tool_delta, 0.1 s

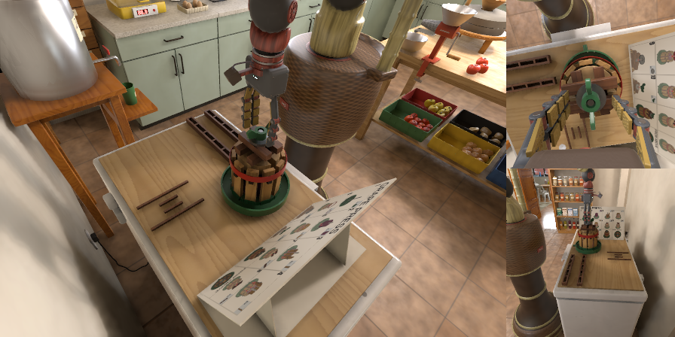R 44 419 524, 0 100 1, 55 1 -84, 77. Base. Camera 674, 4 73 68, 100 -6 0

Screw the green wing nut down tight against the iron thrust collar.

R501500498500499500471 B500500500
